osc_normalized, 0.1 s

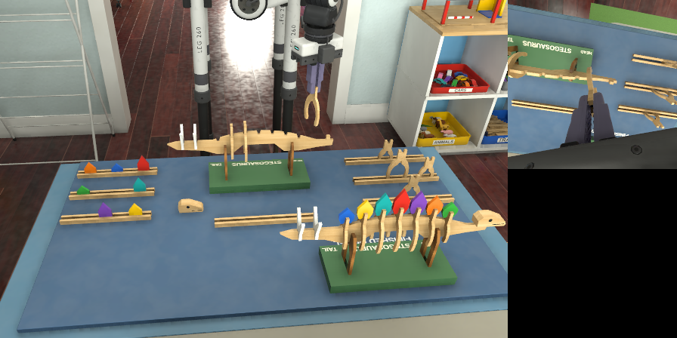R 604 128 269, 0 0 -100, -39 92 0, 5. Base. Camera 1569 -99 739, -81 7 -59, 8 100 1

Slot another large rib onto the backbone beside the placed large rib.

[0.019, -0.143, 0.014, 0.003, -0.001, -0.114, 0.99, 0.000, 0.000, 0.000]
